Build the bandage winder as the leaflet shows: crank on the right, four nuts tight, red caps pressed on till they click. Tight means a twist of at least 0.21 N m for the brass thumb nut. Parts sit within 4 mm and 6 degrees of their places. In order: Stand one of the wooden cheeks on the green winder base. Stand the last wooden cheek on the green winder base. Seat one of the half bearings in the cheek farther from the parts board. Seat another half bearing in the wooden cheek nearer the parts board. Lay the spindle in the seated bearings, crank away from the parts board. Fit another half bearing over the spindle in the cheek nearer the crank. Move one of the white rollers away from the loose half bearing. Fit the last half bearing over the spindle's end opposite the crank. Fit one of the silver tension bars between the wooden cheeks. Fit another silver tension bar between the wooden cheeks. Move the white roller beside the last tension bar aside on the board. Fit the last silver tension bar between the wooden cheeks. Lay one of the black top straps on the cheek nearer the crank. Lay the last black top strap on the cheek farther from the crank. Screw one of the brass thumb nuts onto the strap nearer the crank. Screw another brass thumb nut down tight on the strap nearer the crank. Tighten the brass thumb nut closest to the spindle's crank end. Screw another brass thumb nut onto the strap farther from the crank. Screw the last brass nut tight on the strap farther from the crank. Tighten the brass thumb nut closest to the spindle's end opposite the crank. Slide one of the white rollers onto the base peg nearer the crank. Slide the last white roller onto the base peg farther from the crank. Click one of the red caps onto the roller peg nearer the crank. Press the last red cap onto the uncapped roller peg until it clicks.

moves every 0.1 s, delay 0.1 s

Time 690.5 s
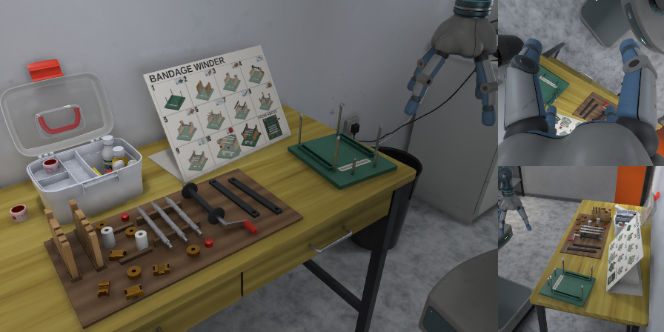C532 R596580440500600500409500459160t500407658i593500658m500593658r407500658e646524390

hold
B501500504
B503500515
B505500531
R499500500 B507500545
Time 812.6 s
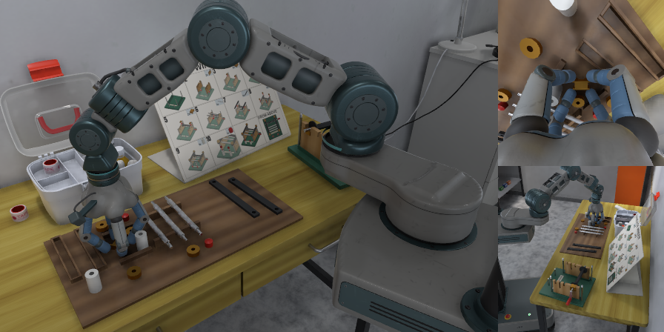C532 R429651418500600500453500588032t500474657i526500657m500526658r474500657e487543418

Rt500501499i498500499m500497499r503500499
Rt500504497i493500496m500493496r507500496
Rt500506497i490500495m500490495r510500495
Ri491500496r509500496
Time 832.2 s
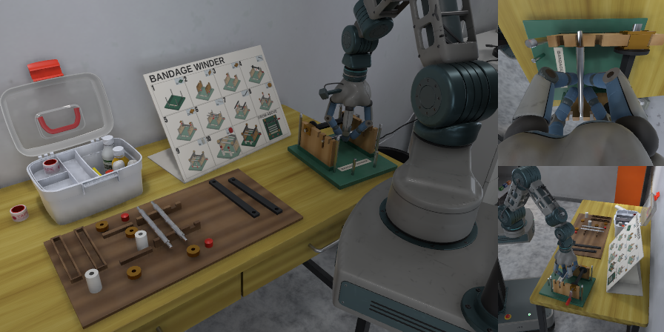C532 R568635510500600500529500596019t500480656i518500656m500518656r481500656e582517462

R500511500
R500508500
hold
hold
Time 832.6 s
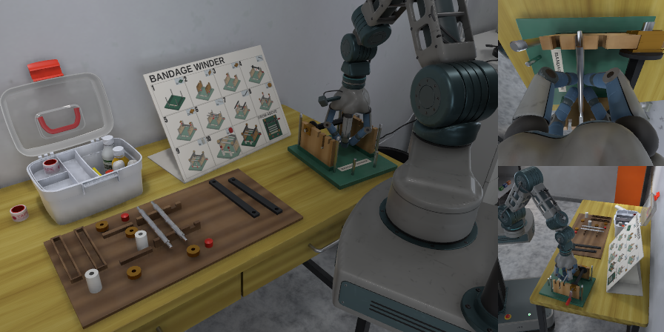C532 R568639510500600500529500596019t500480656i518500656m500518656r481500656e581519465

R500501500
hold
Rt500502499i494500497m500494497r507500497
Rt500501500i498500499m500498499r502500499
Rt500499500i501500500m500501500r499500500
Rt500497500i503500500m500503500r497500500
Rt500495500i504500500m500504500r496500500
hold
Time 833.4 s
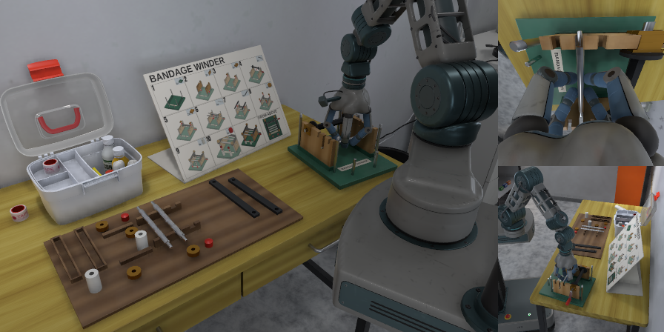C532 R568639510500600501529500596023t500478657i520500656m500520656r479500656e581519465

Rt500498500
Rt500499500i503500500m500503500r498500500
Rt500499501i504500501m500503501r497500501
Rt500498501m500503501
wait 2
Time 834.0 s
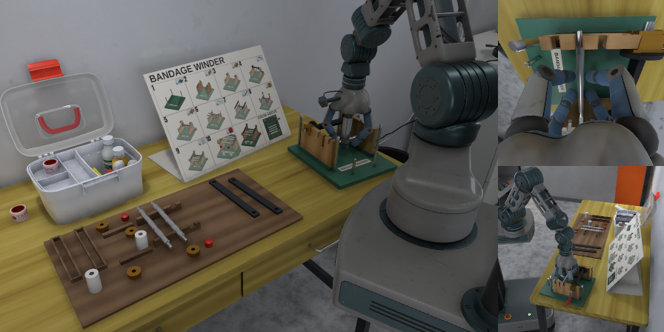C532 R568640510500600501529500596032t500474657i526500657m500525657r474500657e581519465

R500490500t500501500
R500479500t500501500
R500469499500499500500
R499465499499497500500
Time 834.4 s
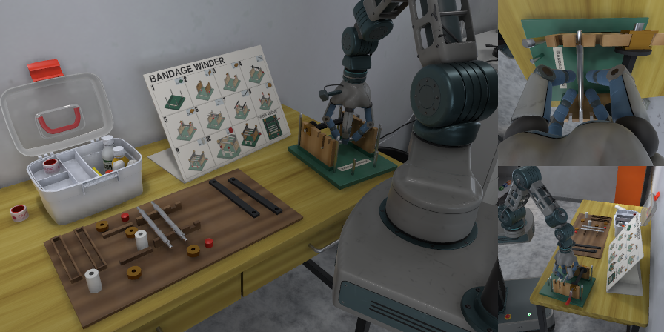C532 R568634510500600501529499596033t500474657i526500657m500526657r474500657e581517462

R493470495499495500500
R485480490500493500500
R474492483500490500500
R464501477500488500500
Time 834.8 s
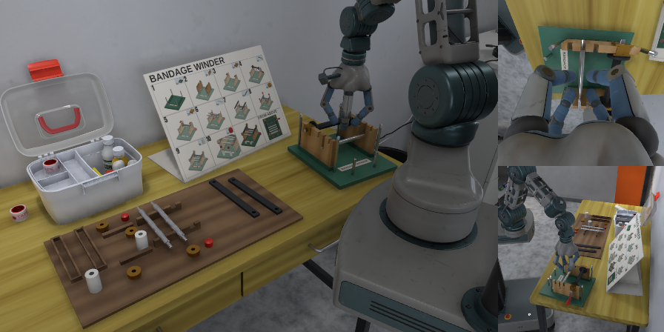C532 R564622507499600501520499598032t500474657i526500657m500526657r474500657e582512454

R456505471499484500500e483499491
R451505468499481500500e481499491
R450505467500479500500e478499492
R449506466500478500500
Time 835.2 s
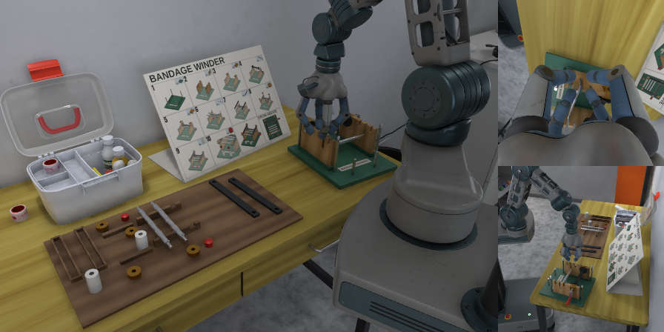C532 R544624495500600500495500600032t500474657i526500657m500526657r474500657e575511450

R450506466500477500500
R450506467500476500500
R450506467500475500500
R450506466499474500500
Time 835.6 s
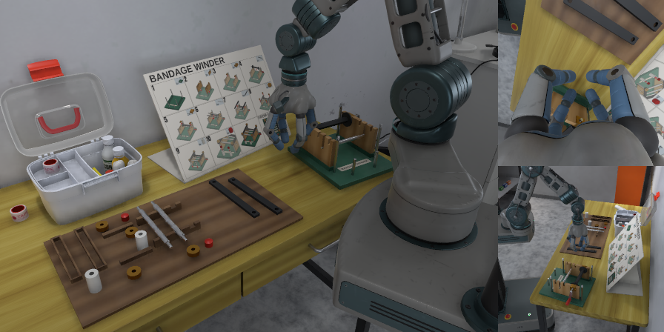C532 R522627481500600501461499592032t500474657i526500657m500526657r474500657e563511447

R450505466499475500500
R449505467500475500500
R449506467500475501500
R450506467500476501500
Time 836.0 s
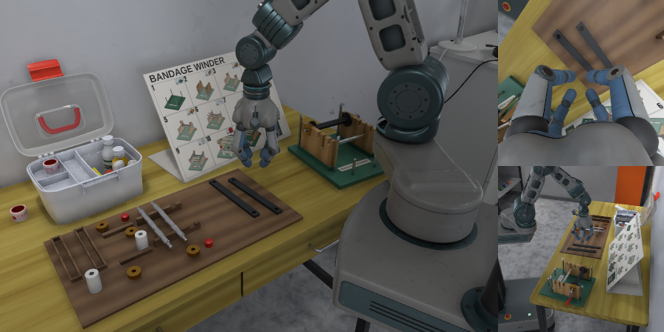C532 R500629466500600500429500571032t500474657i526500657m500526657r474500657e548513444

R450506467500477500500
R450506466500477500500e464512488
R450506466500479501500e465513487
R451505467500481501500e465514486
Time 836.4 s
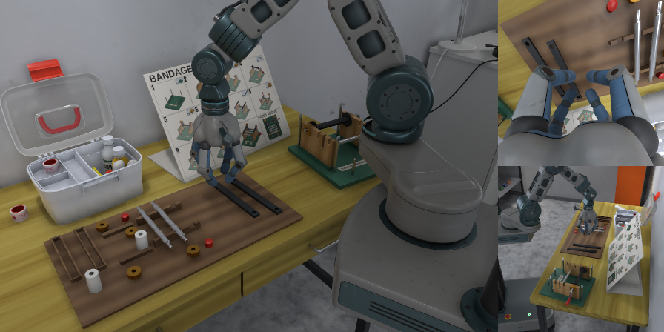C532 R479632452501600500410501543032t500474657i526500657m500526657r474500657e532517439

R451505468500483500500
R454507470500485500500
R464512476500490501500
R474516483500494501500
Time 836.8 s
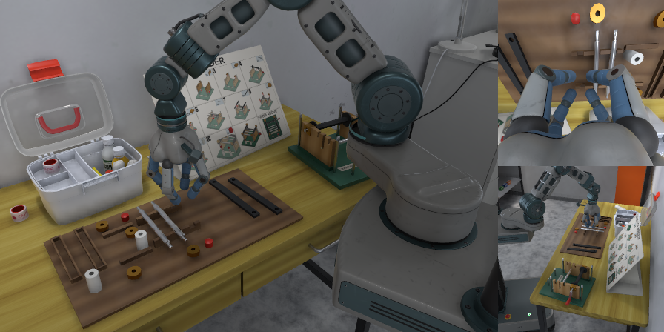C532 R458635439501600500402501520032t500474657i526500657m500526657r474500657e516524433

R486517491500497501500
R494515497
R499509500
hold
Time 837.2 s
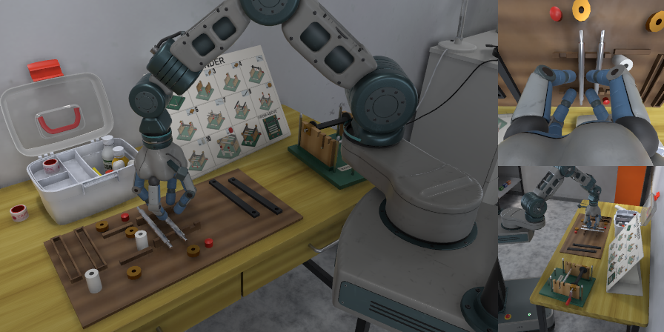C532 R453642435500600500401500516032t500474657i526500657m500526657r474500657e507529431

hold
hold
R500506499
R500512498500501500500
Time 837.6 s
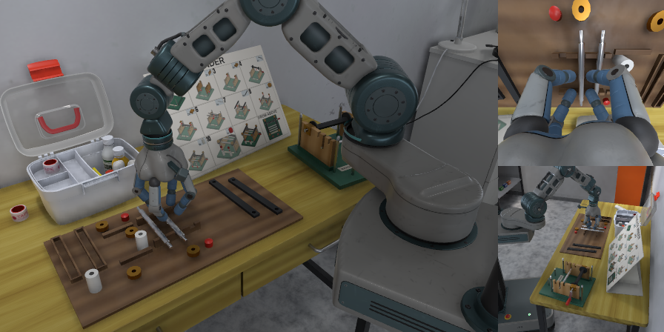C532 R453642435500600500401500516032t500474657i526500657m500526657r474500657e507529431

R500514499
R501512500
R501511500
R500509500
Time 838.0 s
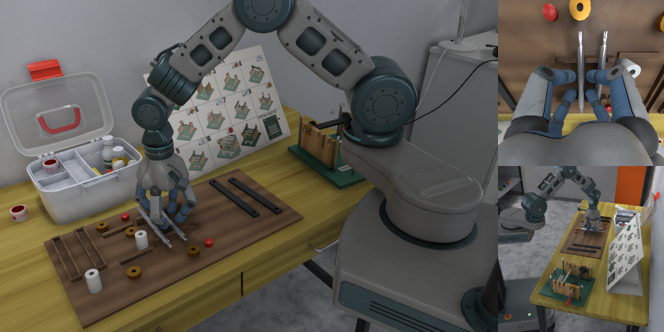C532 R453648435500600500401500517032t500474657i526500657m500526657r474500657e505532431

R499506500
R500502500
hold
hold
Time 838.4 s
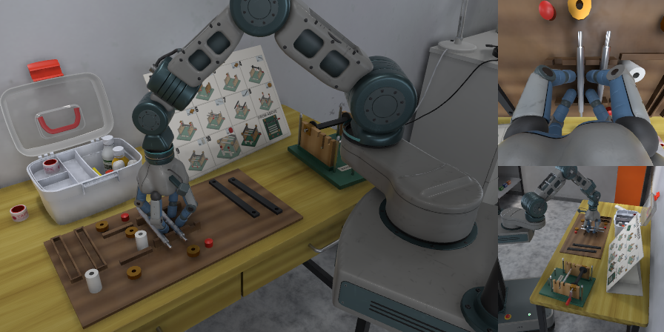C532 R453650435500600500401500517032t500474657i526500657m500526657r474500657e504533431

hold
Rt500505500i496500500m500496500r504500500
hold
Rt500505500i495500500m500496500r505500500
Rt500501500i499500500m500499500r501500500
Rt500504498i495500498m500495498r505500498
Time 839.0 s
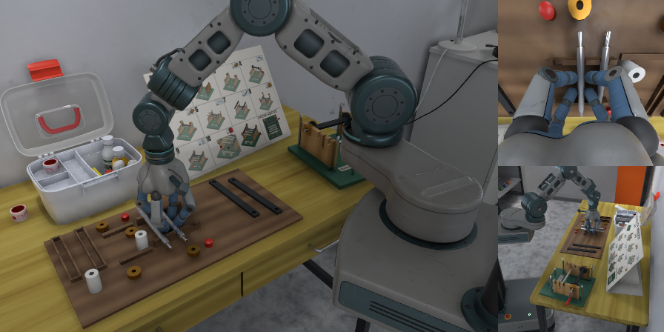C532 R453650435500600500401500517024t500479658i522500657m500522657r478500657e504533431

Rt500507497i490500496m500490496r509500496
Rt500507497i489500496m500489496r510500496
Ri491500496m500491496
hold
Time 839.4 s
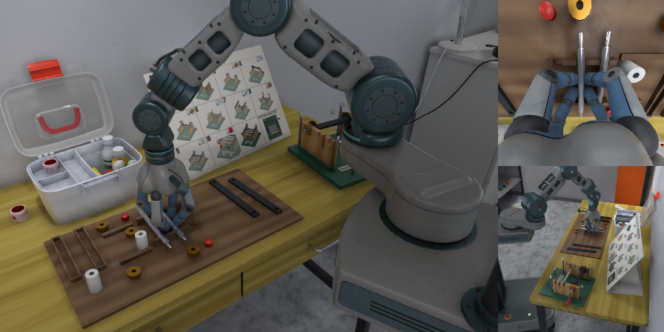C532 R453650435500600500401500517019t500482656i519500656m500519656r481500656e504533431

hold
R500494500m500493497
R500487500
R501479501500502500500
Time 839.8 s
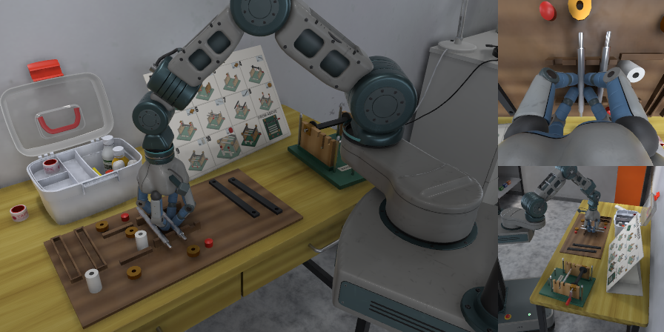C532 R453649435500600500401500517018t500482656i519500656m500519656r481500656e504533431

R504476502500505500500
R513480509500507500500
R522486516500508499500
R533490525500511499500
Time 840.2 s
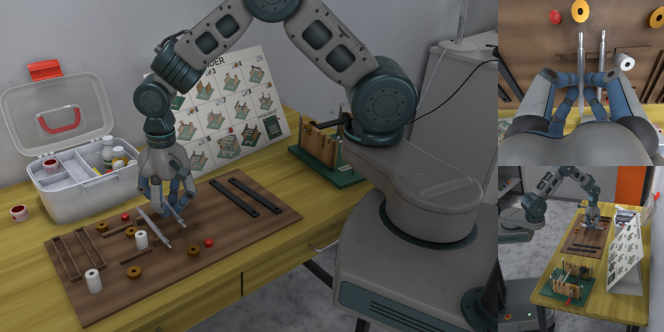C532 R455640436500600500403499523018t500482656i519500656m500519656r481500656e510527431

R541492530500515499500
R546492533500518499500e537487517
R547492534500519499500e538489517
R547492534500521499500
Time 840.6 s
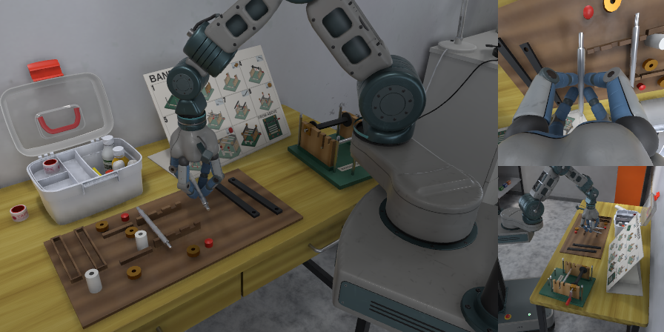C532 R472636448500600501410500543018t500482656i519500656m500519656r481500656e523521437

R547492534500522499500
R547492534501522499500
R547492535501523499500
R547492535501524499500
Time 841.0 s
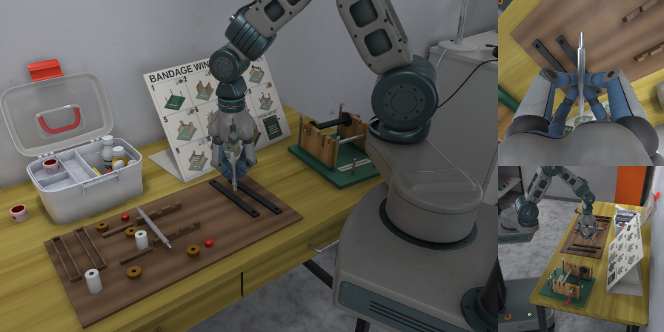C532 R492633463501600501428500569018t500482656i519500656m500519656r481500656e538516443

R547492534501524499500
R548492534501524499500
R548491534501524499500
R547491534501523499500
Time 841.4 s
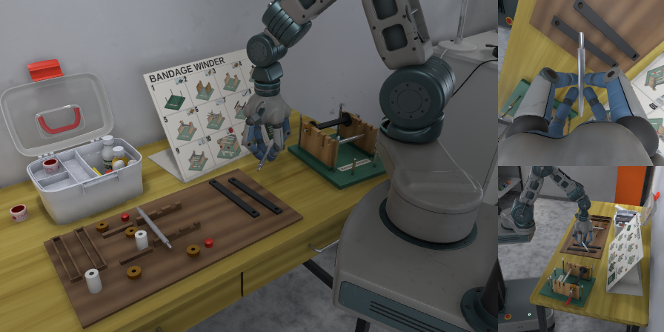C532 R513630478502600501457500590018t500482656i519500656m500519656r481500656e553513447

R547492534501522500500
R547492534501522500500
R547492535501521499500e527502508
R546492535501520499500
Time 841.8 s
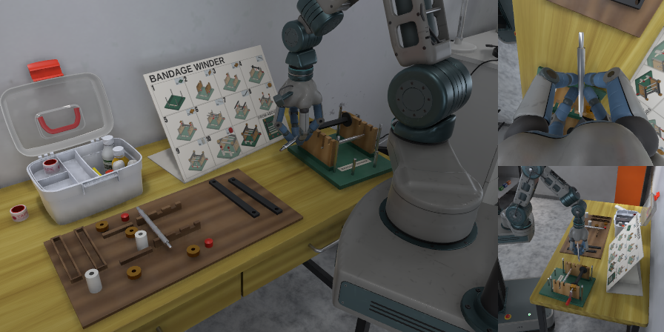C532 R534626492503600502490499599018t500482656i519500656m500519656r481500656e565512450

R547492534501518499500
R544492533501516500500i493499496r508499496
R541494530501513500500
R536499525501510499500
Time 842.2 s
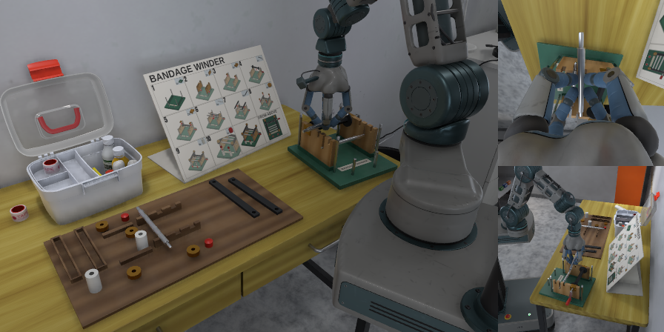C532 R554622507504600502517498599018t500482656i519500656m500519656r481500656e575513454

R527506519501507499500
R515511511i493499497m500492496r507499496
R505512504i493499497r507499496
R500508501i493499497r507499496
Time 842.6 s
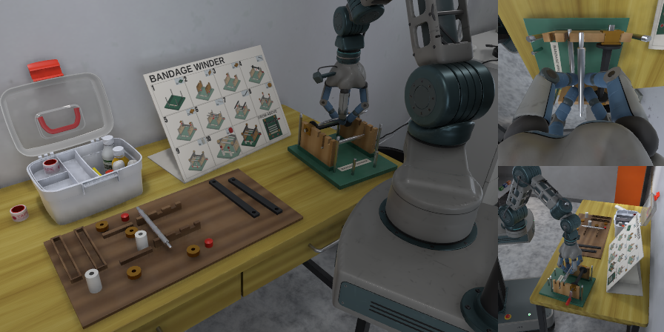C532 R565624515505600502528497596018t500482656i519500656m500519656r482500656e579515459

Ri493499497r507499497
R500500500i493499497m500493497r507499497
Ri493499497r507499497
Ri493499497r508499497
Ri493499497r508499497
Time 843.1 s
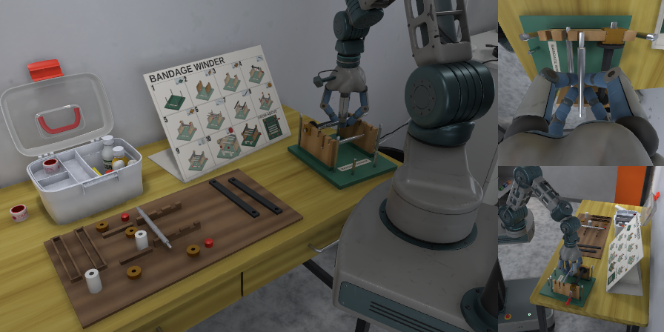C532 R566626516505600502527497596018t500482656i519500656m500519656r481500656e579516460

Ri493499497r507499497
Ri493499497r507499496
Ri493498497r507498496
Ri493498497r507498496
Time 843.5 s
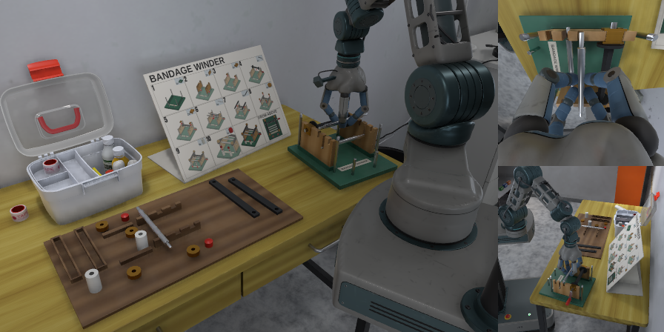C532 R566626516505600502527497596018t500482656i519500656m500519656r482500656e578516460

R499503499501500501500i493498497r507498497
R498506499501499501500i493498497r507498497
R499506499i493498497r507498497
R500504499i493498497r508498497
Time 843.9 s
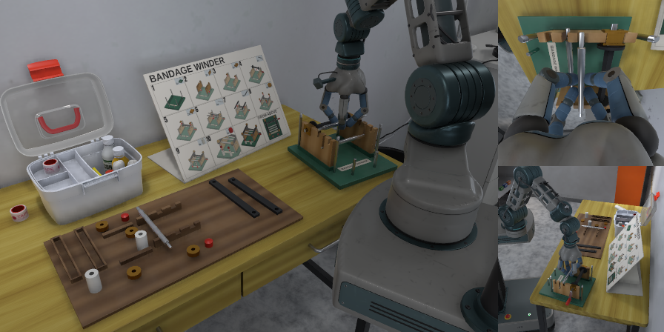C532 R565628515504600503527496596018t500482656i519500656m500519656r481500656e579516460

R500503499i493498497r508498497
R499502499i493498497r507498497
R498501499i493498497r507498496
R497501499i493498497r507498496
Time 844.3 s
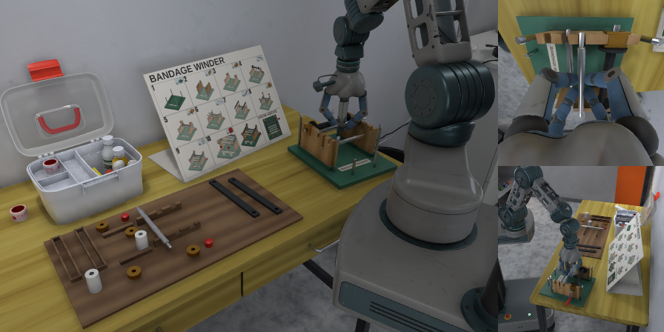C532 R565629515504600503527496596018t500482656i519500656m500519656r482500656e578517461

R498501499499500501500i493498497r507498496
R499502499499500502500i493498497r507498497
R500502500499500502500i493498497r507498497
R500503500499500502500i493498497r507498497
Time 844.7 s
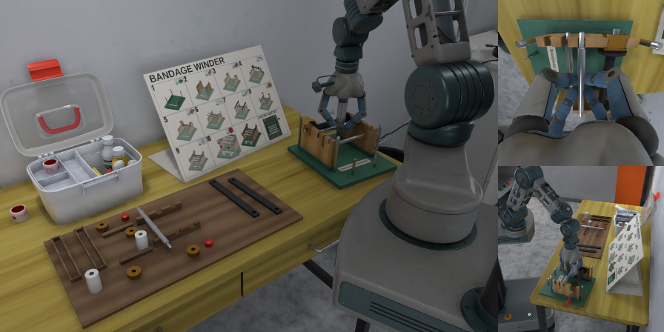C532 R564630515503600502527497596018t500482656i519500656m500519656r481500656e578517462

R500503500499500502500i493498497r508498497
R501503501499500502500i493498497r508498497
R501502501i493498497r508498496
Ri493498497m501492496r507498496
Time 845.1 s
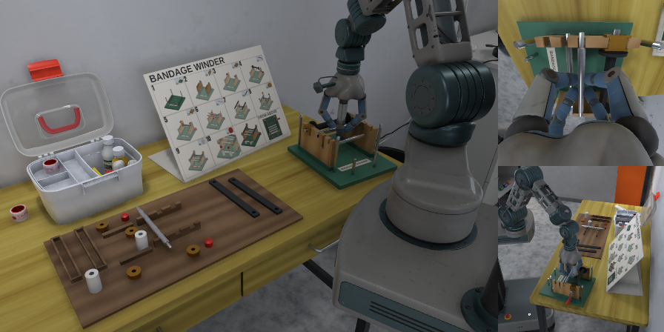C532 R564631515500600501527500596018t500482656i519500656m500519656r482500656e579518463

Ri493498497m501492496r507498496
Ri493498497r507498497
R500500500i493498497m501493497r507498497
R500503500i493498497m501493497r507498497
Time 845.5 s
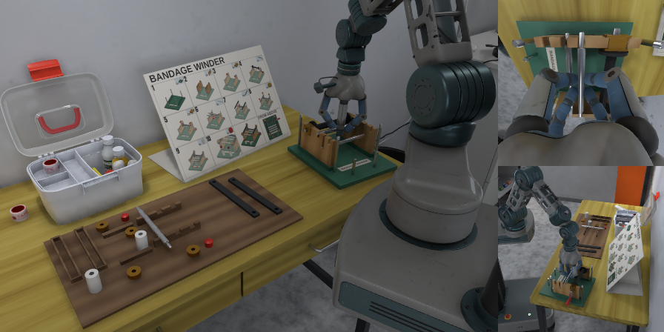C532 R565632515499600500527500596018t500482656i519500656m500519656r482500656e579518463

R501506500i493498497m501493497r508498497
R501505500i493498497m501493497r508498497
Ri493498497m501493497r508498497
Ri493498497m501493497r507498497
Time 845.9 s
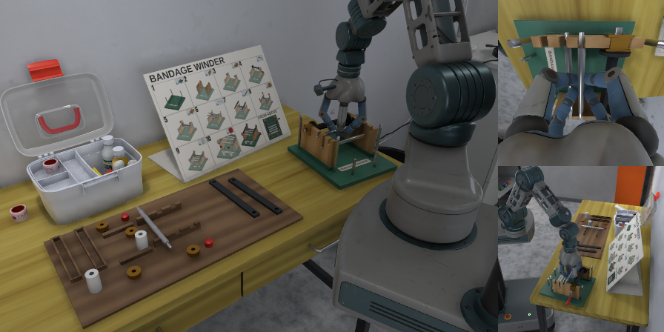C532 R565633515499600501527500596018t500482656i519500656m500519656r482500656e579518464

Ri493498497m501493497r507498497
Ri493498497m501493497r507498497
Ri493498497m501493497r507498497
R500501500i493498497m501493497r507498497
Ri493498497m501493497r507498496
Ri493498497m501493497r507498496
Ri492498497m501493497r507498497
Ri492498497m501493497r507498497
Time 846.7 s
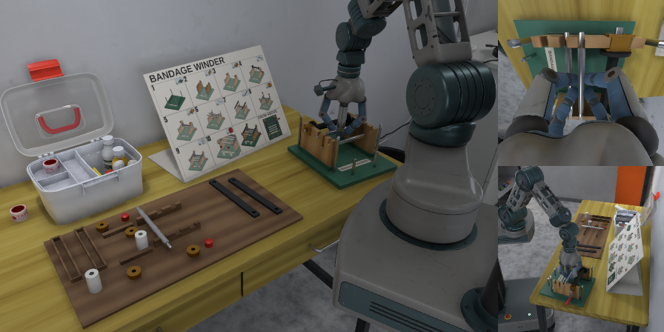C532 R565633515500600501527499596018t500482656i519500656m500519656r482500656e579519464

Ri493498497m501493497r507498497
Rt500503499i496499498m501496498r504499498
Rt500501500i499500500m500499500r501500500
Rt500498500i502500500m500502500r498500500
Rt500496500i504500500m500504500r496500500
Rt500495500i505500500m500505500r495500500
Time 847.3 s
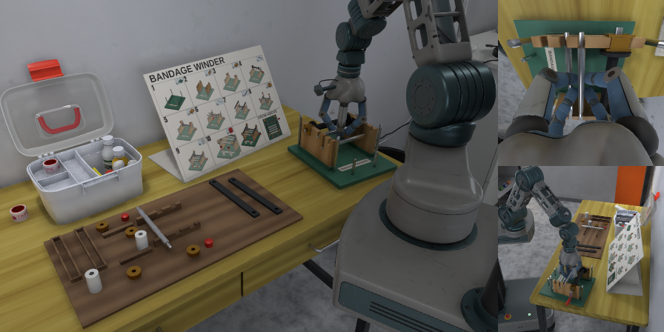C532 R565633515500600501527500596021t500480657i521500657m500520656r480500656e579518464

hold
Rt500497500
R500500500t500497500i502500500m500502500r498500500
Rm500502501r498500501
Rt500498501i502500501r498500501
Rr498500501
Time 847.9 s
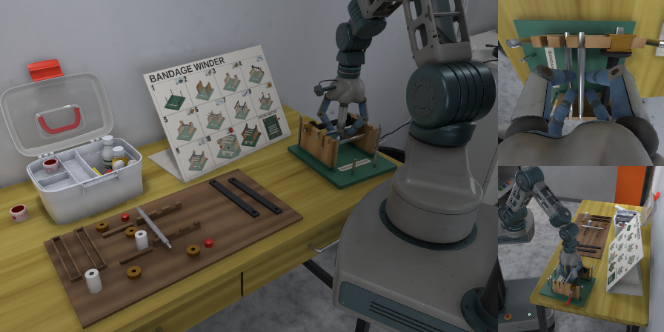C532 R565634515499600501527500596034t500473658i527500657m500526657r474500657e579519464

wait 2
R500491500m500501500r499500500
R499481499
R497474497
R494473495
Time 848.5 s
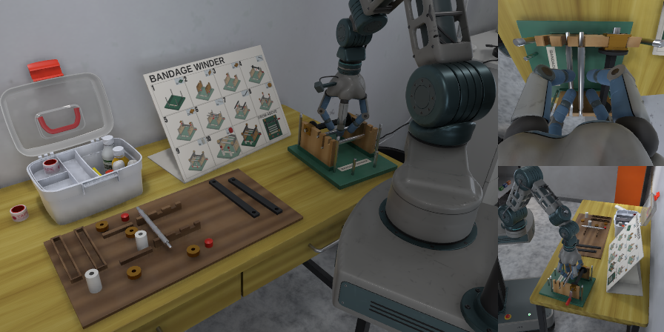C532 R565630515499600501527499596035t500473658i527500658m500527657r473500657e580517462

R485483488499501500500
R474496479
R464503471500501500500e488495488
R458505466500502500500e485495487
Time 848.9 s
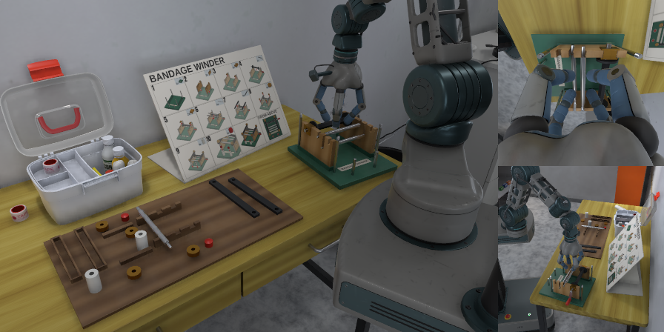C532 R558623510499600500528500596035t500473658i527500658m500527657r473500657e578513456

R456505464
R453505463500502500500
R453505462500502500500
R454505463499502500500
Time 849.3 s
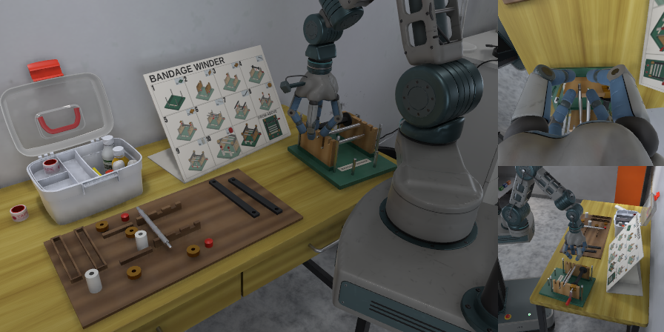C532 R539625495500600501530499595035t500473658i527500658m500527657r473500657e570511450

R454506463499502500500
R453506463500502501500
R454505462500502501500
R454505463500502500500
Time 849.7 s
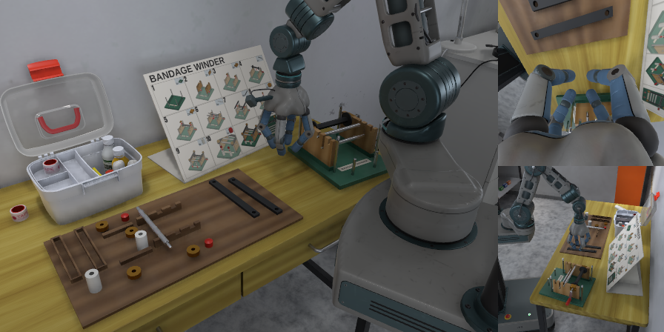C532 R522627481500600500533500594035t500473658i527500658m500527657r473500657e558510446

R454506463499503500500e469505491
R454505463e469506491
R455505463500502500500e467506489
R453505463500502500500
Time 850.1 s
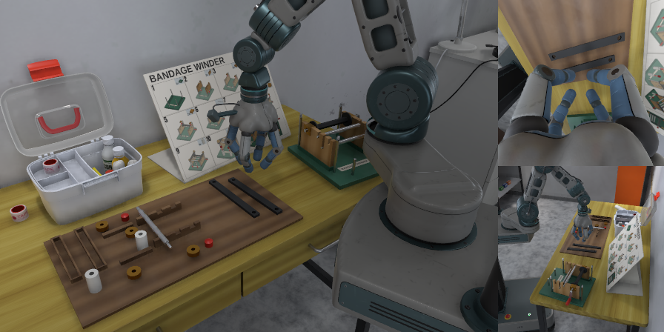C532 R499630463500600500537500593035t500473658i527500658m500527657r473500657e544512441

R453505462500502501500
R454505463500502501500
R455505463500502500500
R454506463500502500500
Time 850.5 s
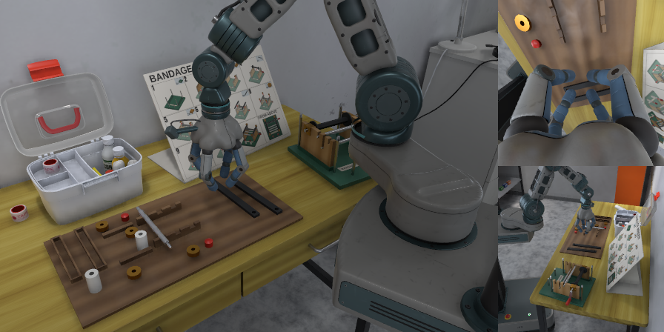C532 R479632447500600500540500592035t500473658i527500658m500527657r473500657e528515435

R454506462500502501500
R454505463500502501500
R456505464
R458505466500501501500
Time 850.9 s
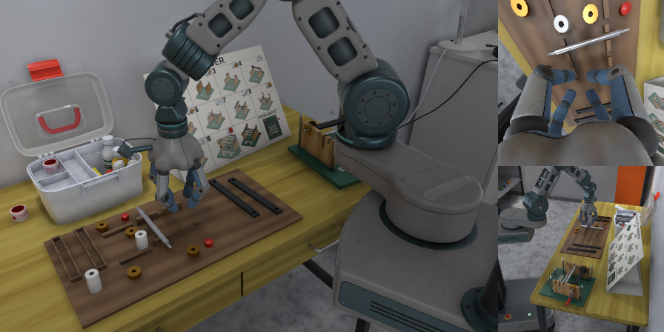C532 R459634431500600500543500590035t500473658i527500658m500527657r473500657e512520427

R465506472500501501500
R473507478500501501500
R484510487
R492511494
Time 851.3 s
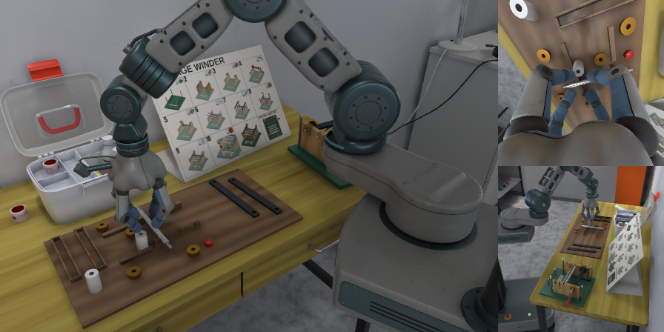C532 R444637419500600500544499590035t500473658i527500658m500527657r473500657e499526419

R498508499
hold
hold
hold
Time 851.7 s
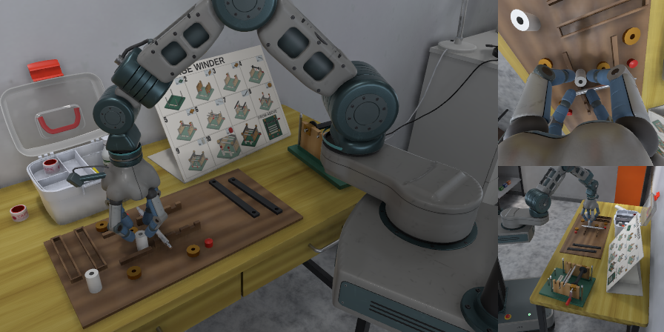C532 R442640417500600500544500590035t500473658i527500658m500527657r473500657e497528418

hold
R501505500
R502510500e498508502
R501513500
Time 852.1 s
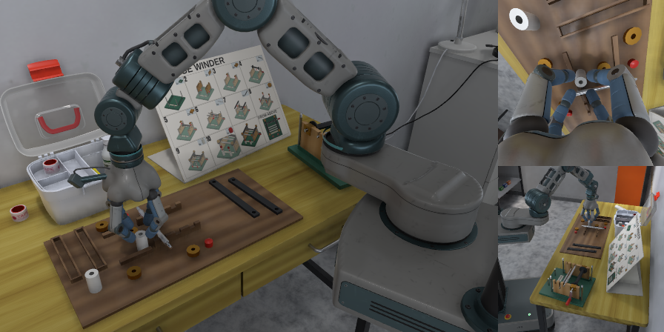C532 R442642417500600500544500590035t500473658i527500658m500527657r473500657e497528418

R501513501
R500512500
R500511500
R500506500
